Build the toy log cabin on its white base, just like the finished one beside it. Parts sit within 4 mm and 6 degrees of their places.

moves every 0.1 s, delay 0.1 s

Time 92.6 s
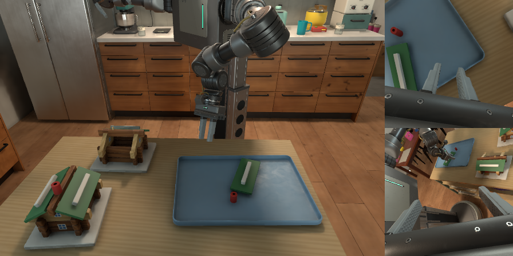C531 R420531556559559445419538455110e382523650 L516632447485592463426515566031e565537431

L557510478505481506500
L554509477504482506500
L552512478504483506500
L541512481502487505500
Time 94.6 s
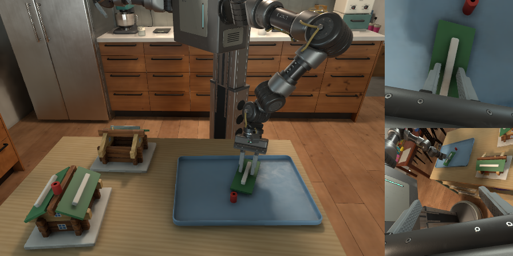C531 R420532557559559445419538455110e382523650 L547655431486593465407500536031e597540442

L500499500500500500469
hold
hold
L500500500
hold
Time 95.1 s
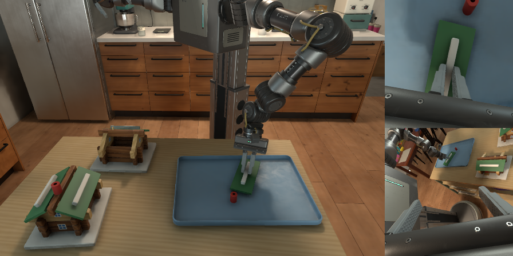C531 R420532557559559445419538455110e382523650 L547654431486593465407500536013e597540442

hold
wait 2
L497489500
L492478501501502501500
L478468503501507503500
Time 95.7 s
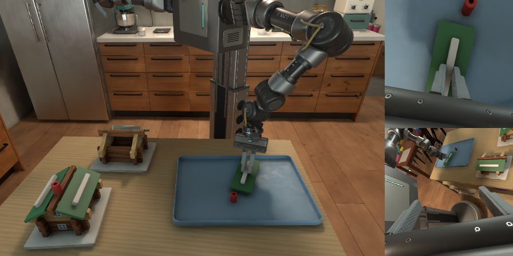C531 R420532556559559445419538455110e382523650 L545651430486593465407500537013e599538443

L464465505502511504500
L450468507503515505500
L443475507504517506500
L439482508504518506500
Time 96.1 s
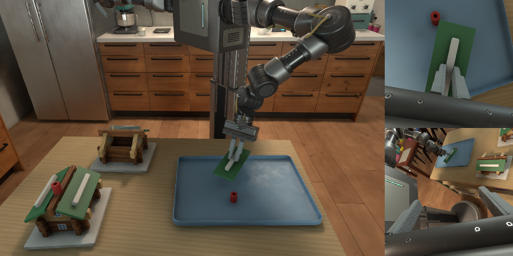C531 R420532557559559445419538455110e382523650 L529639433474592472416492553013e597536442

L438485509504518506500
L438487510505518506500
L440489510506519506500
L439489510506519506500
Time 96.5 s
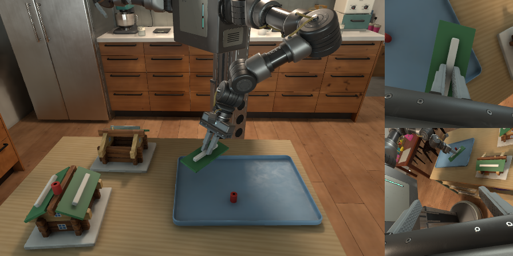C531 R420532557559559445419538455110e382523650 L505634436462591486432482571013e584537436

L438489510506519505500
L438489510506518505500
L439489510506519504500
L441489510507518504500
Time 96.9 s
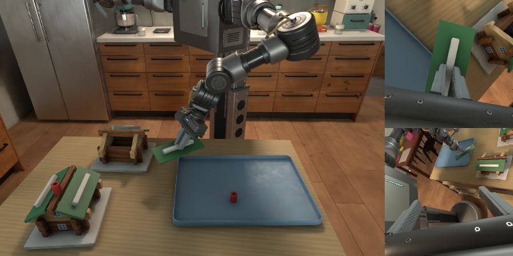C531 R420532556559559445419538455110e382523650 L481630440455589504453472584013e567538432

L441488510507518503500
L442488511507518503500
L442489511507519502500
L441490511507519502500
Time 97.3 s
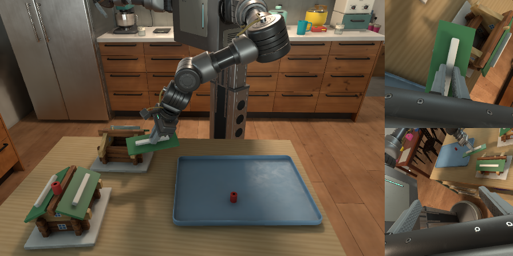C531 R420532557559559445419538455110e382523650 L458626444455586525477462590013e545538430

L441492511507518502500
L443496512507518501500
L447501512507517500500
L460507511505513500500
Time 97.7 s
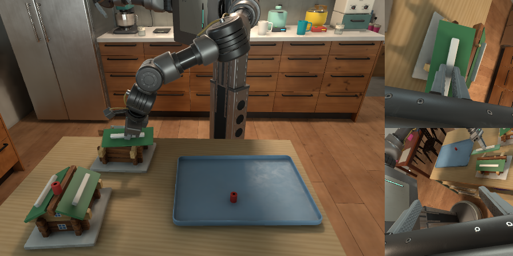C531 R420532556559559445419538455110e382523650 L436624448463582544500453588013e518540436

L475512509503508500500
L490510505
hold
hold
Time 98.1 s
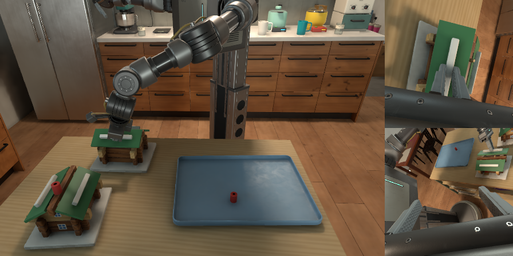C531 R420532557559559445419538455110e382523650 L429627450466581548506451587013e507542442

hold
hold
L500503501
L501507501501500500500
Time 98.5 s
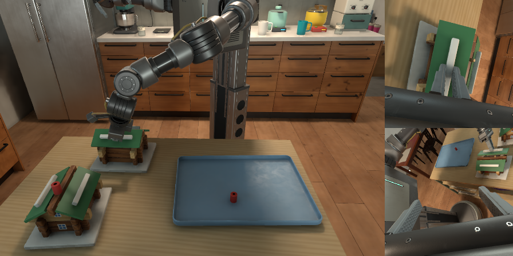C531 R420532557559559445419538455110e382523650 L429628450466581548506451587013e507542442

L501509502
L501508501
L500507502
L500506502
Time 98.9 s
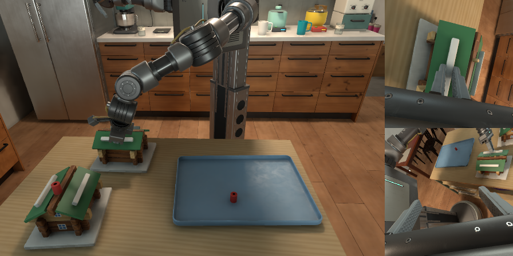C531 R420532556559559445419538455110e382523650 L429631451466580549506450586013e506545442

L500504502
hold
hold
hold
L500499500500501500518
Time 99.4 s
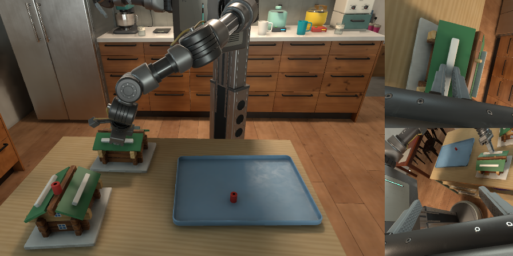C531 R420532557559559445419538455110e382523650 L429632451466580549506450586013e506546443

L500498500
hold
hold
hold
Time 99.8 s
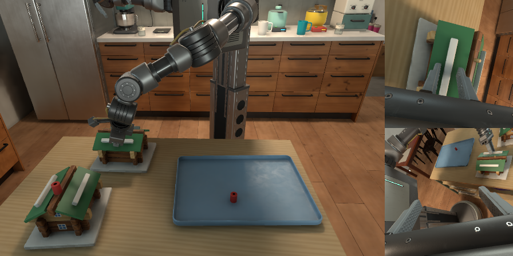C531 R420532557559559445419538455110e382523650 L429632451466580549507450586031e506545443

hold
hold
L505492496499498501509
L513484491498496501500
L528480483496492501500
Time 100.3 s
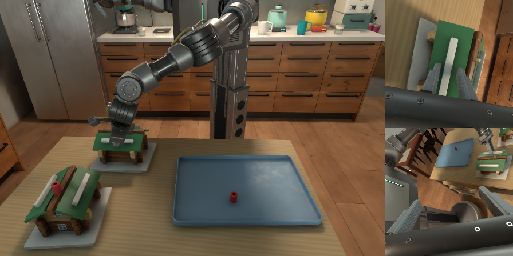C531 R420532557559559445419538455110e382523650 L431629450464581547505451587032e510543440

L542484478495488500500
L552492474494485500500
L554499474493483500500
L555505475492482500500e567495488
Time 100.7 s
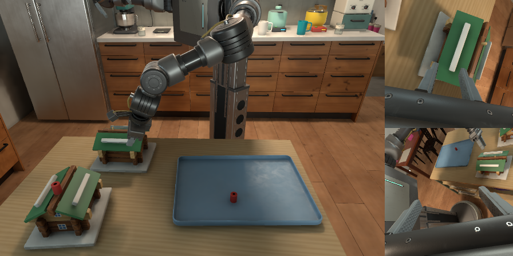C531 R420532556559559445419538455110e382523650 L449625441457584533488458590040e535540432

L555507476492482499500
L555508477492483498500
L555508476492483498500
L556509476492483498500
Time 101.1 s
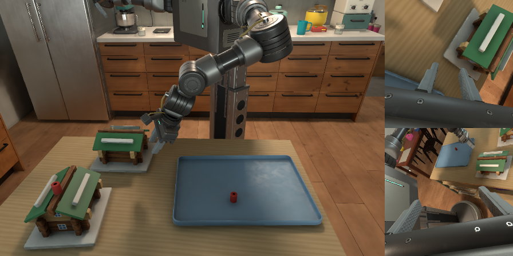C531 R420532557559559445419538455110e382524650 L471628431453587512466469589040e558539431

L556509476492482497500
L556510476493482497500
L556509476493482496500
L558510476493482495500
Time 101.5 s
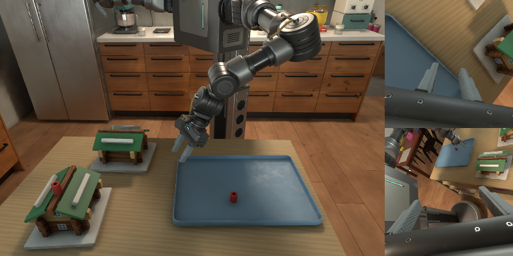C531 R420532557559559445419538455110e382524650 L493632422456589492444479580040e577539434

L558509477493483495500
L558509476493483495500
L557509476493482495500
L556511476494482494500
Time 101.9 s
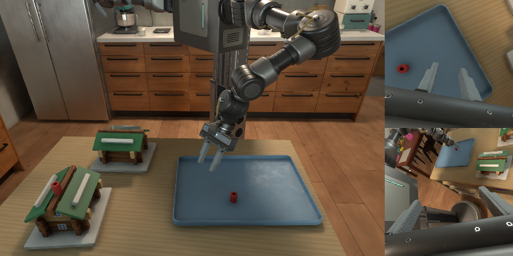C531 R420532557559559445419538455110e382524650 L515635413466590474426491566040e591538439

L554512478495483494500
L542512482496487495500
L529511486497491497500
L514507492
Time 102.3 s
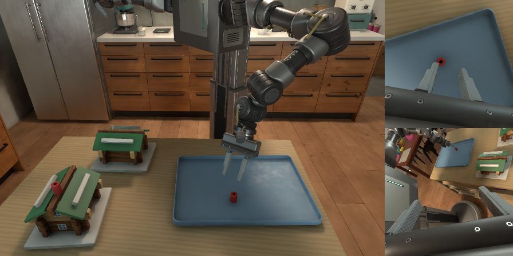C531 R420532557559559445419538455110e382524650 L532640406477591464414499552040e596537442

L505503496
L500501500500500499500
hold
hold
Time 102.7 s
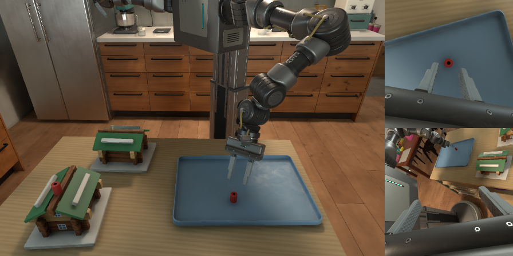C531 R420532557559559445419538455110e382524650 L534641405479591463414500550040e596537442

L500499500
L499505499
L497515496
L495526494e481508491
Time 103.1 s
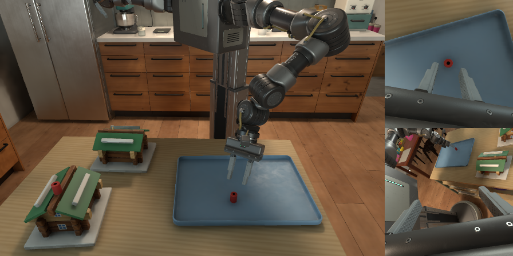C531 R420532557559559445419538455110e382524650 L533643404479591463414500550040e595538441

L494531492e476510490
L495530492
L497524495
L498515497
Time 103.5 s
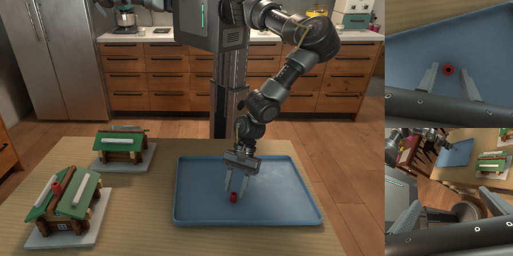C531 R420532556559559445419538455110e382523650 L531655402479591464414500551040e586543438

hold
hold
hold
L500500500500500500460
L500500500
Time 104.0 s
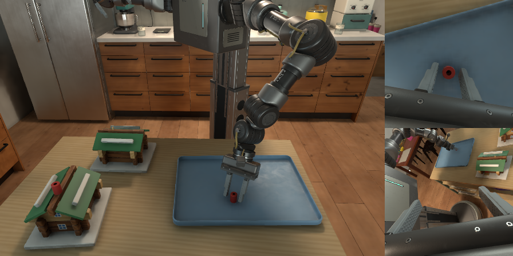C531 R420532557559559445419538455110e382523650 L531656401479591463414500550040e585544437

hold
hold
hold
hold
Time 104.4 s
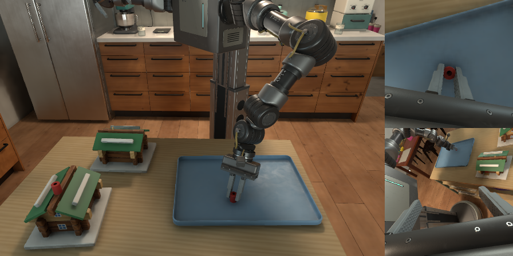C531 R420532557559559445419538455110e382523650 L531656401479591463414500551019e585544437

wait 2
L497490502
L492480505500501500500
L479472512500503500500
L467471519500505500500
L458473524500507500500
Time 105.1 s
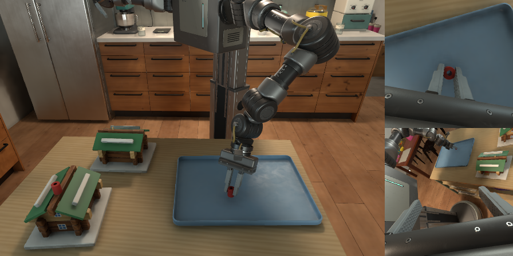C531 R420532557559559445419538455110e382523650 L526648404478591464415500553019e586541437

L454477527500508500500
L452481528500508500500
L450483528500508500500e466498489
L451485528500508500500e459497490
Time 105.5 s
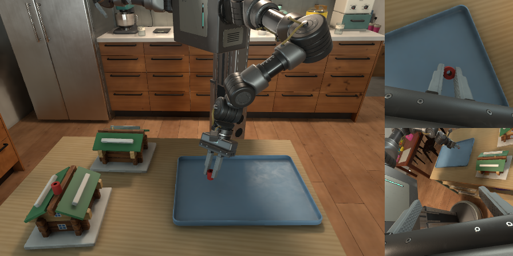C531 R420532557559559445419538455110e382523650 L508640414474590466421500561019e576540434

L451486529500508500500
L450486530500508500500
L450487529501508500500
L450486529500508500500
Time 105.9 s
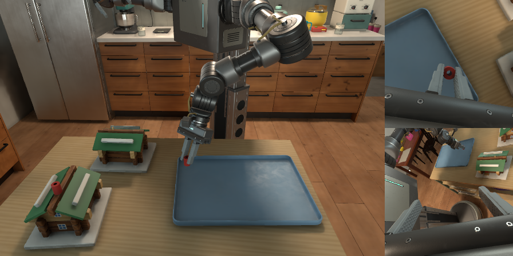C531 R420532557559559445419538455110e382523650 L489634425470590469428500569019e560540431

L451486529500508500500
L450486530500508500500e447495502
L451487529500508499500e447492503
L450486529500508500500e447493508
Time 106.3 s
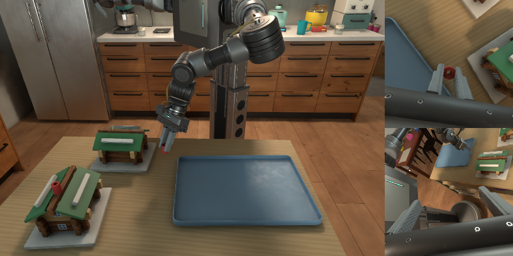C531 R420532557559559445419538455110e382523650 L470629436467591473436500577019e540538431

L451486529500508500500e451494509
L451486529500508500500e451493512
L451486529500508500500e452493514
L451487529500508500500e453493517
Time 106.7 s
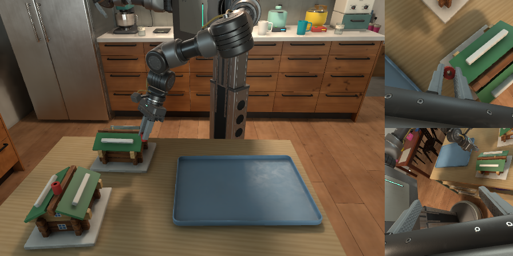C531 R420532557559559445419538455110e382523650 L450624448465591476445500583019e520535435

L450487530500508500500e454494519
L450488529500508500500e456494520
L454492528500508500500e460496521
L464497522500506501500
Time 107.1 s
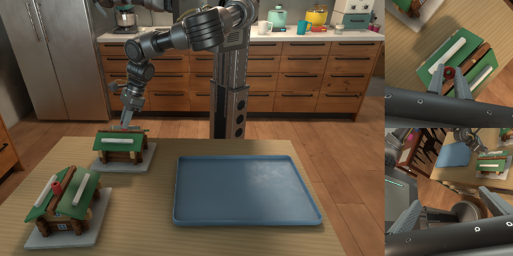C531 R420532557559559445419538455110e382523650 L431619459463591480454500589019e503533443

L476502515500504501500
L488503507
hold
hold
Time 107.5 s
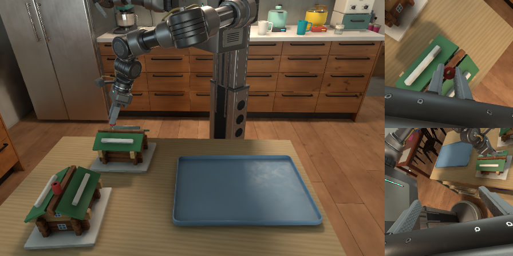C531 R420532557559559445419538455110e382523650 L422619464462591482458500591019e497534447

hold
hold
L500504500
L500508499
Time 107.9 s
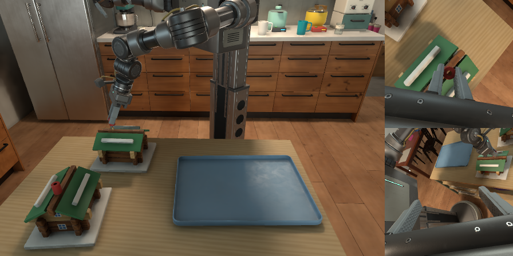C531 R420532557559559445419538455110e382523650 L422620464461590482458500591019e498534447

L500510499
L500509499
L500508500
L500507500
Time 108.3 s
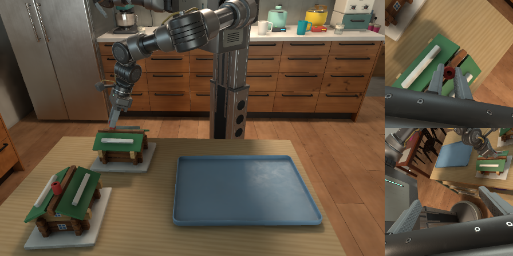C531 R420532557559559445419538455110e382523650 L422623463461591482458500591019e497537447

L500505501
hold
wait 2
L501500500500501500520
hold
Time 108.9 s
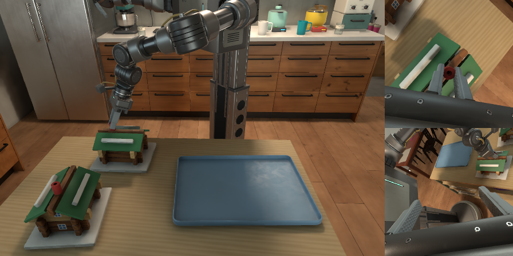C531 R420532557559559445419538455110e382523650 L422624464461590482458500591019e497538447

hold
hold
hold
hold
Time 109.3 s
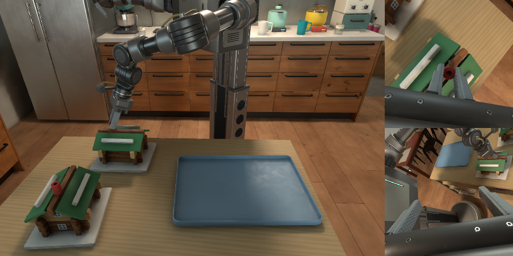C531 R420532557559559445419538455110e382523650 L422624464461590482459500591031e498538447

hold
L500500500
L501495500
L503485501
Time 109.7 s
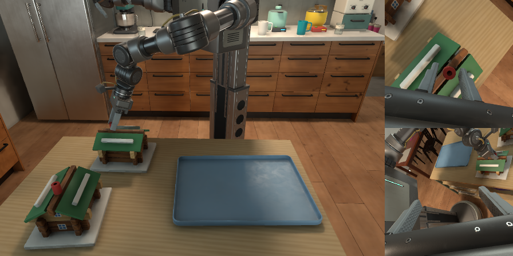C531 R420532557559559445419538455110e382523650 L422624464461590482459500591039e498537447

L510472505
L521463510
L532461514500500499515
L538462517
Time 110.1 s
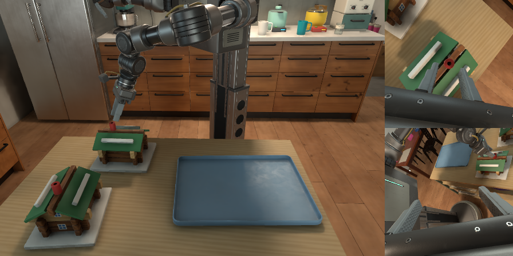C531 R420532557559559445419538455110e382523650 L429612467461590482459500591039e502529444

L537469516500500499531
L529477513e510476496
L519486508e504479500
Le501486501
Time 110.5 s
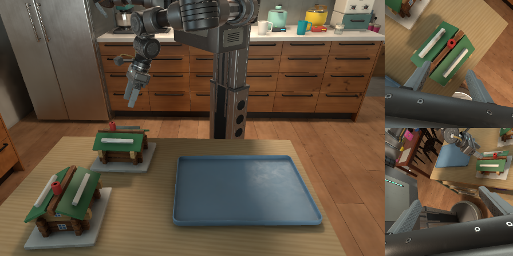C531 R420531557559559445419538455110e382523650 L441602472461590482459500591070e506520442

hold
hold
L500500500
hold
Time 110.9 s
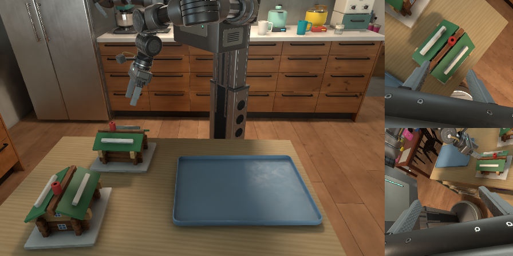C531 R420532557559559445419538455110e382523650 L441602472462591482459500591070e506519442

hold
hold
hold
hold
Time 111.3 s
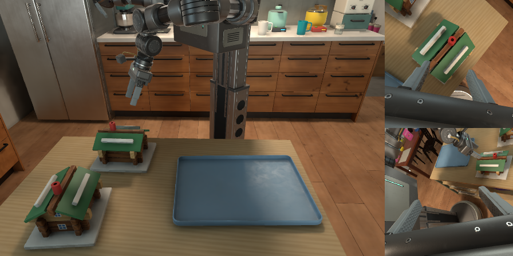C531 R420532557559559445419538455110e382523650 L441602472462591482459500591070e506519442

hold
hold
hold
hold
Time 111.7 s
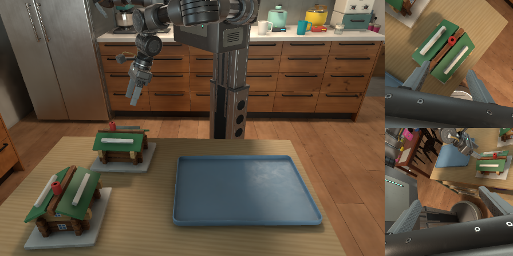C531 R420532557559559445419538455110e382523650 L441602472462591482459500591070e506519442

done
